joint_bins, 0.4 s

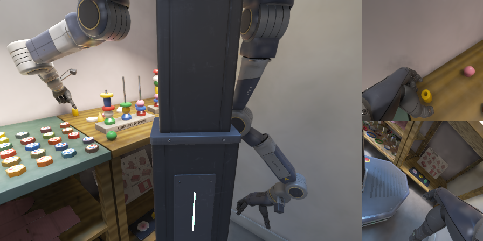R joints -7 7 125 45 3 -77 -168, 103 -288 547, 0 0 -100, 65 76 0, 96, tips 15 -12 123, 21 106 124, 4 106 125, -13 107 122, -28 104 102. L joints 66 71 -88 37 101 -37 -2, 591 580 904, 21 -31 -93, -84 -54 -1, 47, tips 15 -4 125, 15 -89 125, 6 -43 74, -10 -41 66, -21 -40 59. Torso joints 641. Base. Camera -475 50 1172, 94 -7 -32, -7 -100 1

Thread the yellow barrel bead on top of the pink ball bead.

128 128 128 128 129 128 128 255 128 128 128 128 128 128 128 128 128 128 128 128 128 128 128 119 118 137 109 132 131 109 66 128 117 128 128 142 128 128 128 128 128 128 128 128 128 128 128 128 128 128
